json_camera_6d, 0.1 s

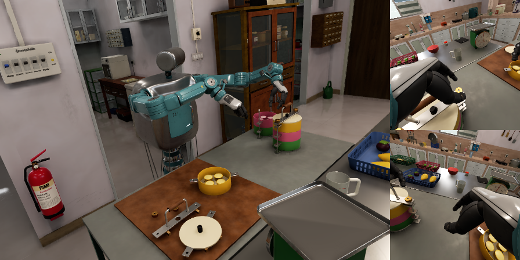R 235 -72 1260, 52 65 56, 51 28 -81, 24, tips 15 20 124, 15 74 125, 7 44 74. L 421 -129 1341, -33 94 11, -51 -28 81, 23, tips 15 -20 124, 16 -73 125, 6 -44 74. Base. Camera 714, -11 -92 -38
{"right": {"position": [0.235, -0.072, 1.260], "rotation": [0.681, -0.709, 0.185, 0.513, 0.281, -0.811], "gripper": 0.024, "thumb": [0.015, 0.020, 0.124], "index": [0.015, 0.074, 0.125], "middle": [0.007, 0.044, 0.074]}, "left": {"position": [0.421, -0.129, 1.341], "rotation": [-0.794, -0.211, -0.571, -0.511, -0.279, 0.813], "gripper": 0.023, "thumb": [0.015, -0.020, 0.124], "index": [0.016, -0.073, 0.125], "middle": [0.006, -0.044, 0.074]}, "base": [0.000, 0.000, 0.000]}

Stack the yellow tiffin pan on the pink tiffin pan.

{"right": {"position": [0.235, -0.072, 1.260], "rotation": [0.681, -0.709, 0.185, 0.514, 0.282, -0.810], "gripper": 0.023, "thumb": [0.015, 0.020, 0.124], "index": [0.015, 0.074, 0.125], "middle": [0.007, 0.044, 0.074]}, "left": {"position": [0.421, -0.129, 1.341], "rotation": [-0.794, -0.209, -0.571, -0.512, -0.277, 0.813], "gripper": 0.023, "thumb": [0.015, -0.020, 0.124], "index": [0.016, -0.073, 0.125], "middle": [0.006, -0.044, 0.074]}, "base": [0.020, -0.002, -0.111]}
